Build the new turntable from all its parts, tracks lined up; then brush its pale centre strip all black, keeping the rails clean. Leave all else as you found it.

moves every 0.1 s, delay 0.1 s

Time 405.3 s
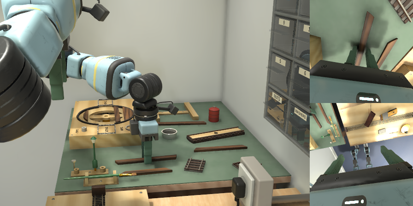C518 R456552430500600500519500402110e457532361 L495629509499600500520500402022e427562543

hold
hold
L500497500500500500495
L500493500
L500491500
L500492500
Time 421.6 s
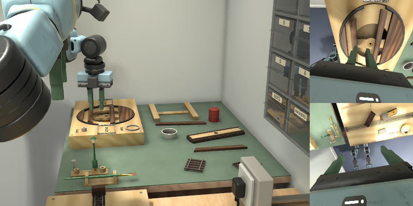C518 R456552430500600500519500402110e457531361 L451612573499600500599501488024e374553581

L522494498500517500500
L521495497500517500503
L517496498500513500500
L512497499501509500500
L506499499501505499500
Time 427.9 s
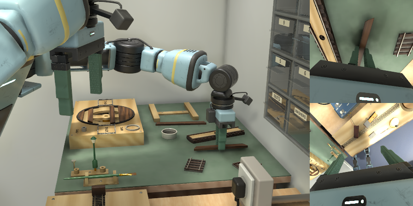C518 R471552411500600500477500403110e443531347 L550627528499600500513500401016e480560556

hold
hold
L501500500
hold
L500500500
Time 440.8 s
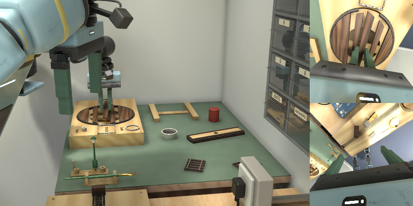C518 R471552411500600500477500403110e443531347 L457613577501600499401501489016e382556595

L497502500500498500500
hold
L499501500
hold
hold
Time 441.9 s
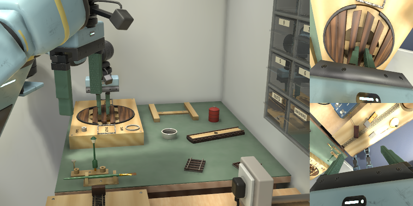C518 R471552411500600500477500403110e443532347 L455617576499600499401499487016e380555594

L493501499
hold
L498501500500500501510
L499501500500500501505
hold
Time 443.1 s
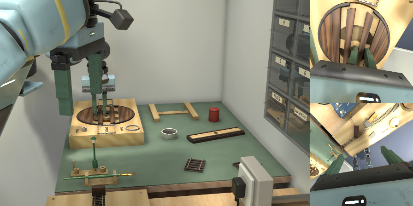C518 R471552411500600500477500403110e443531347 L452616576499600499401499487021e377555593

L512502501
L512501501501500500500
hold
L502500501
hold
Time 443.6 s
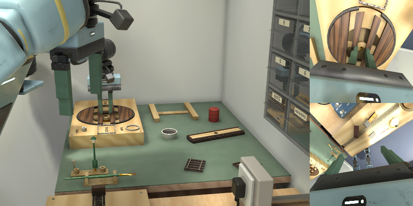C518 R471552411500600500477500403110e443531347 L457616577500600500401500488021e383555595

L500500500500500500479
hold
hold
hold
L500502500
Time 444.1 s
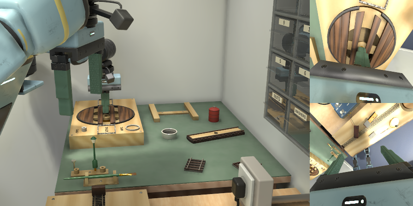C518 R471552411500600500477500403110e443531347 L457616577500600500401500488000e383555595

L500504500
L500506500
L500506500
L500505500
hold
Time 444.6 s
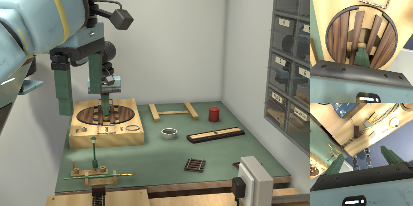C518 R471552411500600500477500403110e443531347 L457618577500600500401500488000e383555595

hold
hold
L500500500500500500512
hold
hold
hold
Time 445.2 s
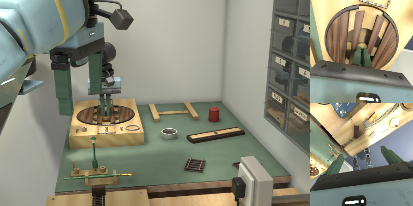C518 R471552411500600500477500403110e443531347 L457618577500600500401500488012e383555595

L500500500500500500510
hold
hold
hold
L500500500500500500507
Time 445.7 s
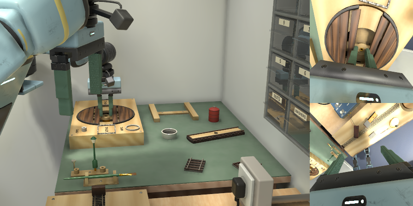C518 R471552411500600500477500403110e443531347 L457618577500600500401500488022e383555595

hold
hold
hold
L500500500500500500503
hold
hold
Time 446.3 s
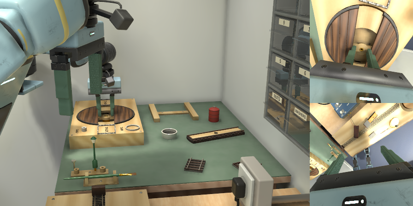C518 R471552411500600500477500403110e443531347 L457618577500600500401500488032e383555595

hold
L499500500500500500494
hold
L500500500
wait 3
L502494500500501500500e501504500
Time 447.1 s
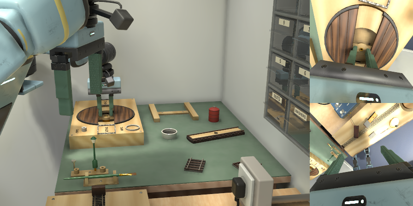C518 R471552411500600500477500403110e443531347 L457618577500600500401500488026e383555595

L505488499500503500500
L518485495500508500500
L531485492500514500503
L540490489500518500500e545500508
L545495489500519500500e549503506
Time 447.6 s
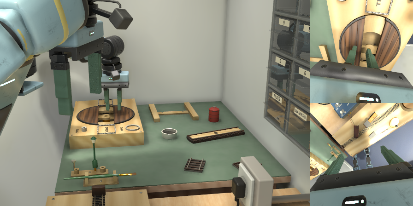C518 R471552411500600500477500403110e443531347 L467612575500600500400500503029e391555597

L547500488500519500500
L547503488500518500504
L547504488500519500500
L548504487500519500500
L549505487500519500500
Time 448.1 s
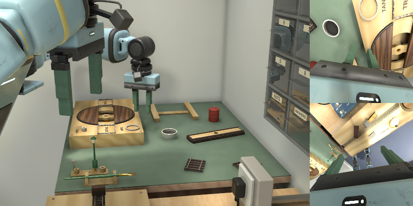C518 R471552411500600500477500403110e443531347 L492613568499600500408499538033e418554598

L549505488501519499505
L548504488501519499500
L547504488500518500500
L548504488500518500500
L548505488500519499504
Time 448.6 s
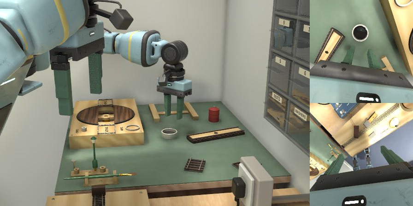C518 R471552411500600500477500403110e443531347 L521616561498600500429499570038e450555587

L548505488500519499500e542500471
L548505489501519499500
L544504490501517499500
L538506491500515500500
L527507494500510500500
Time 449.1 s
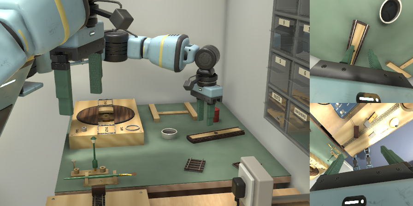C518 R471552411500600500477500403110e443531347 L544618556499600500454499589042e467556573

L516505496501506499500
L508503499
L504502500500501499500
L503501500
L502501500500501500500
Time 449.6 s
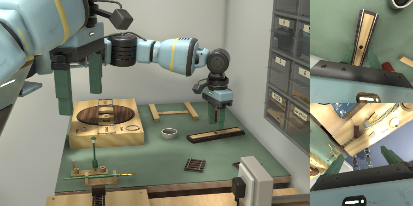C518 R471552411500600500477500403110e443531347 L550621554500600501461499592042e474558565

hold
hold
hold
L500506501
L501513501
L501515501
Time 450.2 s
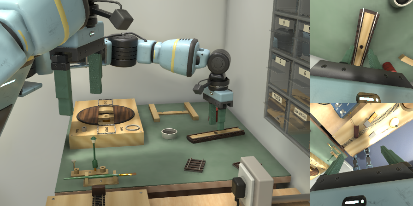C518 R471552411500600500477500403110e443531347 L551622554500600501462499593042e475558564

L500511500499499500500
L500506499
hold
hold
L500500500501500500485
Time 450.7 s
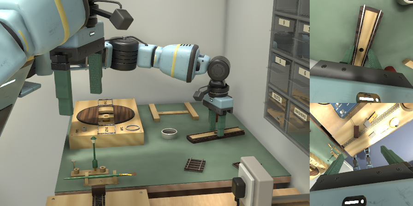C518 R471552411500600500477500403110e443531347 L551627554500600500461500592042e475560563

hold
hold
hold
hold
L500497500500500500490
L500493500
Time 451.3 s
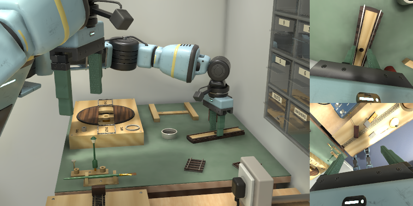C518 R471552411500600500477500403110e443531347 L551626554499600501461499592035e475560563

L500491500
L500492500
L500495501
hold
hold
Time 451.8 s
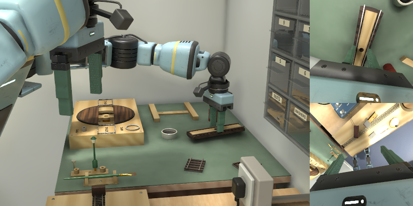C518 R471552411500600500477500403110e443531347 L551623555499600501461499592035e475559564

hold
L494492501500497500500
L487484503500492500500e488489516
L478478506499487500500
L469476508499484500500
L462481510500482500500
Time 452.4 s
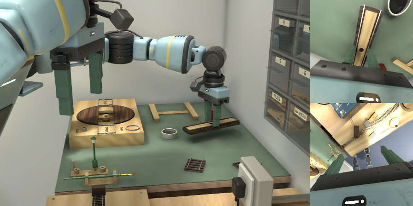C518 R471552411500600500477500403110e443531347 L546617556500600501451499587035e470556570

L458488511500482500500
L454494511499482501500
L452497512499481501500
L452499512500481501500
L452499512500482500500
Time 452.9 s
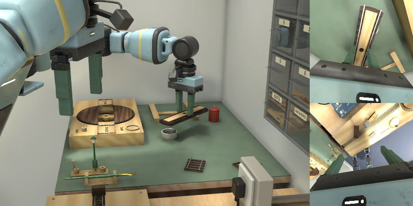C518 R471552411500600500477500403110e443531347 L522611561500600500425500566035e450554587

L452499512499482500500
L452500513499482501500
L452500513500481501500e454501514
L452499512500481500500e452503511
L452499512500482500500e450503508
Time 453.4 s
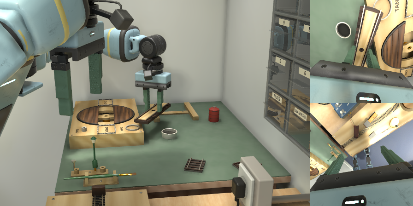C518 R471552411500600500477500403110e443532347 L496611568500600500407500536035e425554597

L452499512499482501500e451504504
L451500513499482501500
L453501512500482501500
L458502511500484500500e454502494
L464503509500487500500e459502493
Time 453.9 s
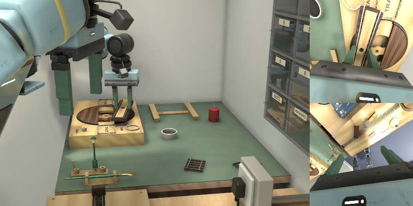C518 R471552411500600500477500403110e443531347 L468611574500600500400500499035e392556597

L475504506500491500500e473502493
L485504504500494501500
L492503502
L497500502500499500500
L498501501
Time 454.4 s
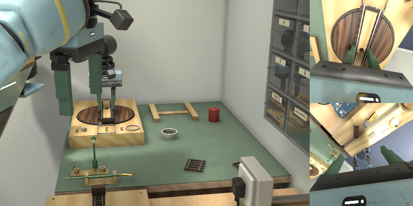C518 R471552411500600500477500403110e443532347 L458612577499600500401499487035e383556595

hold
hold
L500500500
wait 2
L499502500500499500500
L499504500
L499505500
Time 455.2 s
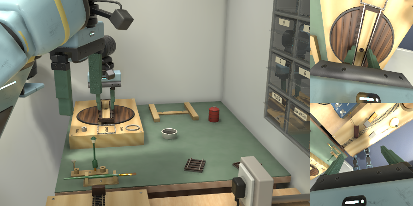C518 R471552411500600500477500403110e443532347 L457613577499600500401499486035e382556595

L500505500
L500505500
L500505500
L500503500
hold
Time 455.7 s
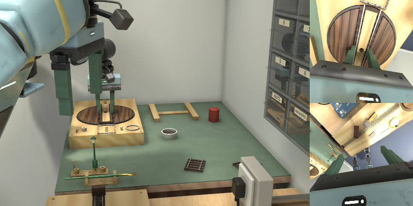C518 R471552411500600500477500403110e443532347 L457616577499600500401499486035e382556595

hold
L500500500500500500510
L500500500500500500507
hold
hold
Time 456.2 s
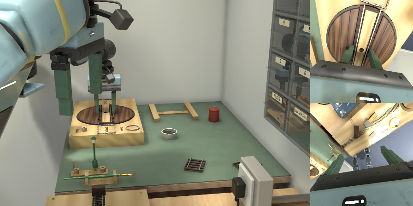C518 R471552411500600500477500403110e443532347 L457616577499600500401499486042e382556595

hold
hold
L503495497
L507489492500501500500
L517486481500503500500
L527486471500505500500e538502509
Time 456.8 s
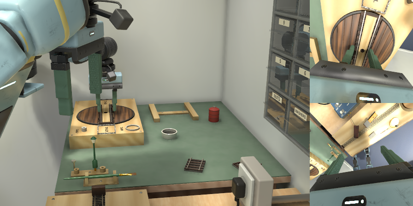C518 R471552411500600500477500403110e443532347 L459613575499600500401499487042e384556595

L533492464500506500500e550502508
L536499461500506500500e557500505
L536503460500506500500e559500501
L536504460499506500500
L536506461499506500500
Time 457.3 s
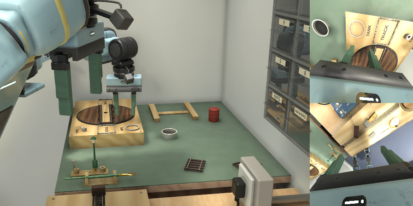C518 R471552411500600500477500403110e443532347 L478611555499600500400499498042e411556598

L536507460500506500500
L535506461500506499500
L535506461500506499500
L536506461500505500500
L536506461500505500500
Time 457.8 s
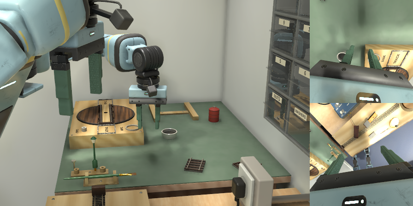C518 R471552411500600500477500403110e443532347 L497615534499600500400499509042e442556591

L535505461499506499500e544500470
L535506461499506499500e540499469
L536505461500506500500
L535506461500506500500
L531507465500505499500
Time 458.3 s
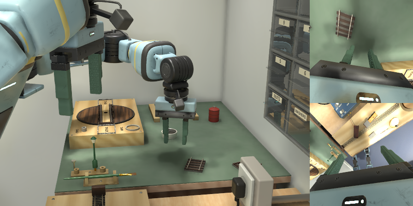C518 R471552411500600500477500403110e444532347 L517618513498600500402498520042e467557574

L526508471500504499500
L519507480500503499500
L511505488
L506503494500501500500
L503502497
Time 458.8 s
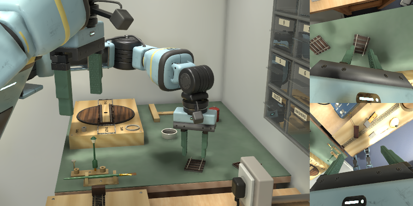C518 R471552411500600500477500403110e444532347 L528621501499600500403499525042e478559559

hold
L501500500
L501500500
hold
hold
hold
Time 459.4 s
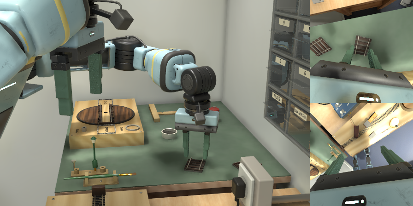C518 R471552411500600500477500403110e444532347 L529622500499600500403499526042e479559558

L499507501
L499513502499500499500
L499514502
L500511501e499501501
hold
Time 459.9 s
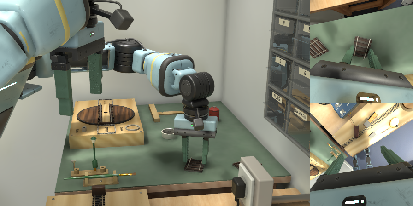C518 R471552411500600500477500403110e444532347 L528627501500600500403500526042e478561559

L500502499
hold
L500500500500500500487
hold
hold
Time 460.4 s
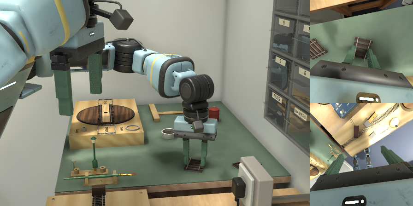C518 R471552411500600500477500403110e444532347 L529628501500600500403500526035e479561559

hold
L500498500500500500493
L500495500500500500504
L500492500
L500492500
L500494500
L500497500
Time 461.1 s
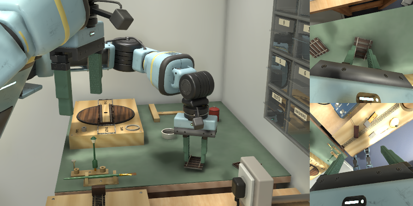C518 R471552411500600500477500403110e444532347 L528625501500600500403500526035e478560559

hold
hold
L496492507
L490483515500498500500
L483477526500496500500
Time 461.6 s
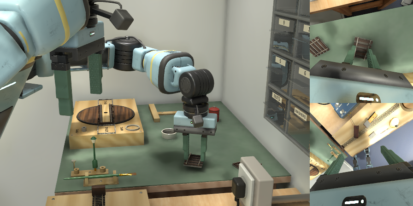C518 R471552411500600500477500403110e443532347 L528623502500600500403500526035e478559560

L476476535500496501500
L472482541500496501500
L471489543500495501500
L470495545501495500500
L469498546501495500500
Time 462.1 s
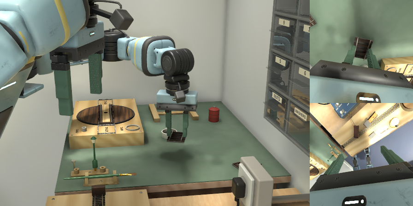C518 R471552411500600500477500403110e443532347 L515613520500600499402500518035e463556577

L470499545500496501500
L470499545500496501500
L470499545500496500500
L469499546500495500500
L469499545500495501500
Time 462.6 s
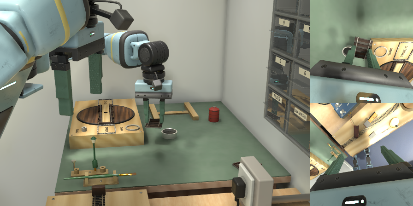C518 R471552411500600500477500403110e443532347 L498612545500600500400500510035e438556593

Re500499500 L470499545501496501500e451501512
L470499545501496500500e451504508
L470499544500495500500
L469500545500495501500
L470499546500496500500
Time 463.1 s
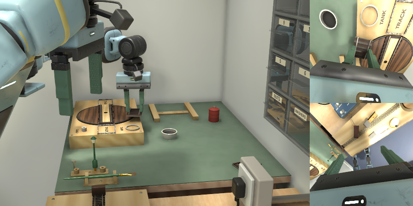C518 R471552411500600500477500403110e443532347 L480611571500600500400500500035e405556598

L470498545500496500500e459502496
L470498545501495500500e462503495
L470499544501495500500e465501493
L470501545500496500500e468499492
L471503542500496501500e476502493
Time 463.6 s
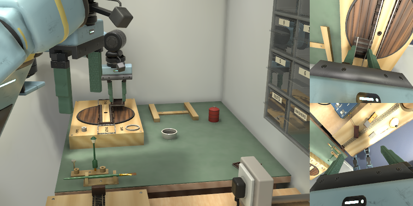C518 R471551411501600500477501403110e443531347 L465610593500600500400500492035e387556596

L476502537500496500500e480500494
L482504527e488501496
L489504517501499500500e492501497
L494502509501499500500
L497501504
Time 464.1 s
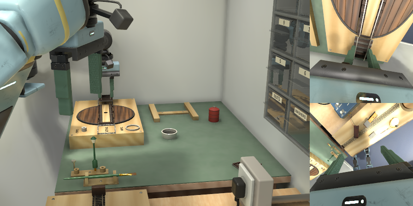C518 R471552411500600500477500403110e443532347 L453612610500600500401500487035e378557593

L499501502
L499501502
hold
hold
hold
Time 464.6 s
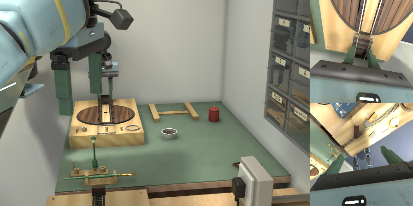C518 R471552411500600500477500403110e444532347 L452613612500600500401500487035e377557593

L501504499
L502508498500499501500
L502508499
L501506500
L500504500
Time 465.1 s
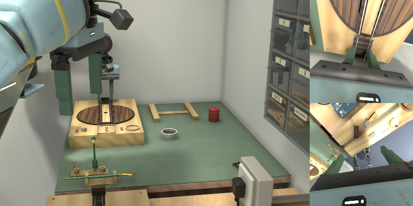C518 R471552411500600500477500403110e444532347 L452615611499600500401499486035e378557593

L500502500500500500510
L500501500500500500507
hold
hold
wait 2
L504495499500501500500
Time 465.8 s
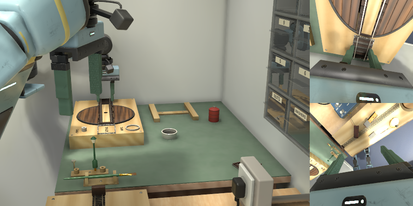C518 R471552411500600500477500403110e444532347 L452616611499600500401499486042e378557593

L510490498500502500500
L527487497500504500503
L542488496500506500505e540500511
L551492494500507500500e549502511
L554494493500507500500e552501508
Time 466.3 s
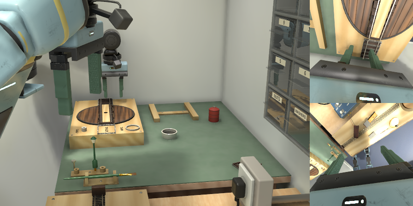C518 R471552411500600500477500403110e443532347 L466611610499600500400499493047e393557597

L555495493500507500500
L552496494500506499503
L542496495500505499500
L529498496500504500500
L515499498
